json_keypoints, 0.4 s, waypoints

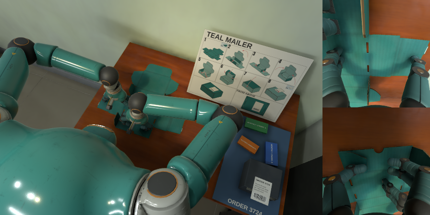R 329 -7 762, -1 16 -99, -2 99 16, 42, tips 0 -29 129, 12 30 130, -12 31 130. L 397 99 761, 0 -1 -100, 0 100 -1, 126, tips 0 86 139, 12 -82 142, -12 -82 142. Base. Camera 22 -250 1644, 43 17 -89, 34 -94 -1
{"right": {"points": [329.3, -26.8, 880.7, 329.4, -37.8, 757.3, 328.1, 23.6, 767.5], "thumb": [0.0, -28.8, 129.0], "index": [11.5, 30.4, 130.3], "middle": [-11.5, 30.9, 130.2]}, "left": {"points": [397.3, 100.4, 880.6, 397.4, 172.1, 759.8, 397.4, 26.0, 761.4], "thumb": [0.0, 86.1, 139.2], "index": [11.5, -81.8, 142.1], "middle": [-11.5, -81.8, 142.1]}, "base": [0.0, 0.0, 0.000]}

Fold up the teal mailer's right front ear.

{"right": {"points": [326.3, -28.4, 884.7, 330.8, -36.7, 761.9, 329.3, 17.7, 770.6], "thumb": [0.0, -25.4, 129.7], "index": [11.5, 25.4, 130.3], "middle": [-11.5, 25.9, 130.2]}, "left": {"points": [396.1, 99.7, 869.7, 394.9, 172.6, 749.6, 395.0, 26.5, 749.8], "thumb": [0.0, 82.4, 141.3], "index": [11.5, -81.6, 142.6], "middle": [-11.5, -81.6, 142.5]}, "base": [0.0, -0.1, 0.000]}
